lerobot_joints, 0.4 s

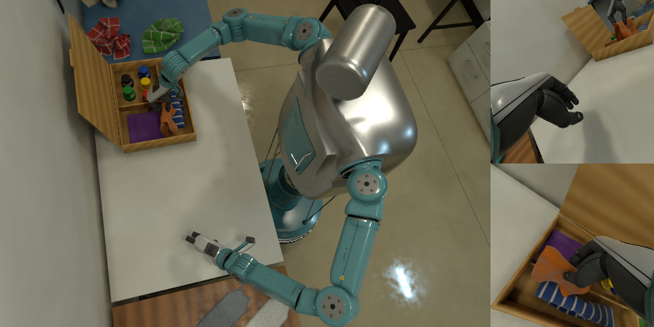R joints 51 47 -51 94 51 -74 48, 528 -270 113, -24 17 -96, 96 -13 -26, 1, tips 15 39 123, 22 54 125, 4 56 125. L joints 68 63 -99 100 57 -1 23, 493 221 83, 18 -33 -93, -77 53 -34, 17, tips 15 -31 124, 21 -62 125, 4 -62 125. Torso joints 321. Base. Camera 531 404 1275, -20 -33 -92, -96 23 12
{"right_j1.pos": 51.4, "right_j2.pos": 47.0, "right_j3.pos": -50.6, "right_j4.pos": 94.3, "right_j5.pos": 50.5, "right_j6.pos": -74.3, "right_j7.pos": 48.0, "right_grip.pos": 1, "right_thumb_x.pos": 15.1, "right_thumb_y.pos": 39.2, "right_thumb_z.pos": 123.4, "right_index_x.pos": 21.8, "right_index_y.pos": 54.5, "right_index_z.pos": 124.9, "right_middle_x.pos": 4.0, "right_middle_y.pos": 55.8, "right_middle_z.pos": 124.9, "left_j1.pos": 68.1, "left_j2.pos": 63.0, "left_j3.pos": -99.5, "left_j4.pos": 100.2, "left_j5.pos": 56.6, "left_j6.pos": -1.4, "left_j7.pos": 23.2, "left_grip.pos": 17, "left_thumb_x.pos": 14.6, "left_thumb_y.pos": -30.9, "left_thumb_z.pos": 124.2, "left_index_x.pos": 21.1, "left_index_y.pos": -62.4, "left_index_z.pos": 125.3, "left_middle_x.pos": 4.0, "left_middle_y.pos": -62.4, "left_middle_z.pos": 124.8, "t1.pos": 321.2, "forward.pos": 0.0, "left.pos": 0.0, "turn_left.pos": 0.0}

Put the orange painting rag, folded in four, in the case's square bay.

{"right_j1.pos": 50.8, "right_j2.pos": 46.8, "right_j3.pos": -50.7, "right_j4.pos": 93.8, "right_j5.pos": 50.1, "right_j6.pos": -73.5, "right_j7.pos": 47.9, "right_grip.pos": 0, "right_thumb_x.pos": 16.9, "right_thumb_y.pos": 55.7, "right_thumb_z.pos": 117.1, "right_index_x.pos": 20.6, "right_index_y.pos": 42.2, "right_index_z.pos": 119.8, "right_middle_x.pos": 4.7, "right_middle_y.pos": 50.7, "right_middle_z.pos": 122.3, "left_j1.pos": 68.1, "left_j2.pos": 63.0, "left_j3.pos": -99.5, "left_j4.pos": 100.2, "left_j5.pos": 56.6, "left_j6.pos": -1.4, "left_j7.pos": 23.2, "left_grip.pos": 17, "left_thumb_x.pos": 14.5, "left_thumb_y.pos": -31.0, "left_thumb_z.pos": 124.2, "left_index_x.pos": 21.2, "left_index_y.pos": -63.1, "left_index_z.pos": 124.9, "left_middle_x.pos": 3.9, "left_middle_y.pos": -62.8, "left_middle_z.pos": 124.8, "t1.pos": 321.2, "forward.pos": 0.0, "left.pos": 0.1, "turn_left.pos": 0.0}
